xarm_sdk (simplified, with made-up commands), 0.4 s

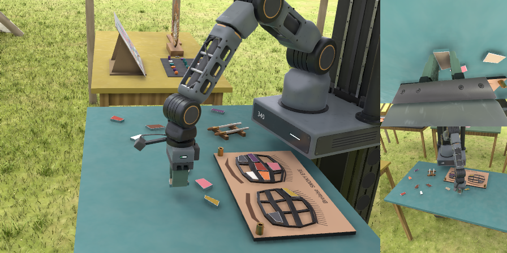R 548 124 850, 1 0 -100, -25 -97 -1, 27. Base. Camera 1001 1039 1441, -42 -81 -40, -90 44 5
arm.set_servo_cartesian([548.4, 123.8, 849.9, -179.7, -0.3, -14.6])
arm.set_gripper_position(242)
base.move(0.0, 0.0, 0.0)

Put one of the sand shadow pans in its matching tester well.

arm.set_servo_cartesian([472.1, 112.0, 854.6, -180.1, 0.1, -46.4])
arm.set_gripper_position(0)
base.move(0.1, 0.0, 0.0)
